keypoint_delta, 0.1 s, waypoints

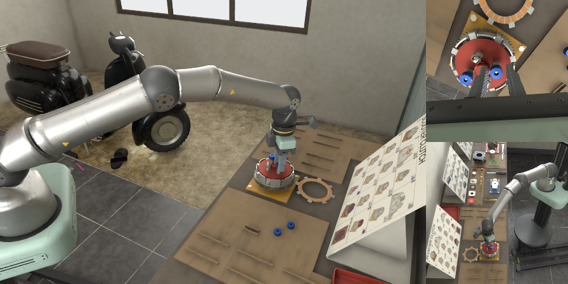R 188 622 796, 0 100 0, 11 0 -99, 29. Base. Camera 1506, -2 56 83, 100 3 0

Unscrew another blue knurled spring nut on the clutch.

R500500501530500494470501507 B500500500
